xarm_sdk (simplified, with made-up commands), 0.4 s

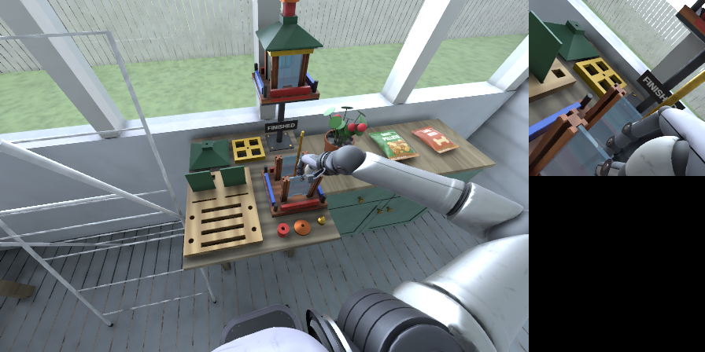R 475 -244 945, 3 18 -98, 100 7 5, 0, tips 13 33 104, 19 45 105, 5 43 105, -8 36 47. Base. Head -15 51. Camera 124 -23 1440, 61 -17 -78, -27 -96 0
arm.set_servo_cartesian([475.1, -244.1, 945.3, 177.3, -10.4, 94.4])
arm.set_gripper_position(0)
arm.move_thumb(12.7, 33.0, 104.5)
arm.move_index(18.7, 45.3, 104.8)
arm.move_middle(4.9, 42.9, 104.9)
arm.move_ring(-8.3, 36.0, 46.5)
base.move(0.0, 0.0, 0.0)
head.move(-15.4, 51.0)

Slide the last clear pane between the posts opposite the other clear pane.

arm.set_servo_cartesian([475.8, -244.3, 938.3, 177.2, -10.4, 94.4])
arm.set_gripper_position(37)
arm.move_thumb(13.0, 29.8, 104.4)
arm.move_index(19.0, 48.3, 104.8)
arm.move_middle(5.1, 45.8, 104.7)
arm.move_ring(-8.3, 35.6, 46.8)
base.move(-0.1, 0.1, 0.0)
